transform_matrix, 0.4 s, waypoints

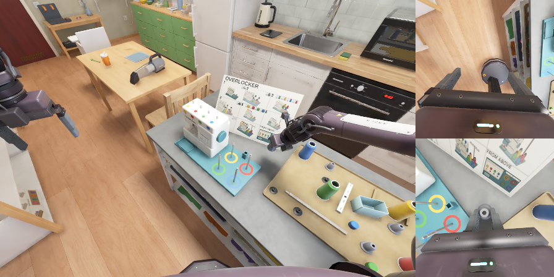R 592 -360 122, 40 5 -91, 11 -99 0, 25. L 467 383 396, -4 0 -100, 29 -96 -1, 110. Base. Head -6 48. Camera 135 -8 728, 66 -6 -75, -10 -100 0
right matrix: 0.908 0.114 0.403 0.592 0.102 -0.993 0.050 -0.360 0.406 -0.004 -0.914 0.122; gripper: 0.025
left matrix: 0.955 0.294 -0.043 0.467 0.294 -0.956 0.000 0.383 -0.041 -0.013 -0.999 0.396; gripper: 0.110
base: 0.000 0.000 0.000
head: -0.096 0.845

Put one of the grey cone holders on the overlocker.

right matrix: 0.913 0.006 0.409 0.623 0.007 -1.000 -0.002 -0.274 0.409 0.005 -0.913 0.158; gripper: 0.000
left matrix: 0.955 0.294 -0.042 0.466 0.294 -0.956 -0.002 0.384 -0.041 -0.011 -0.999 0.397
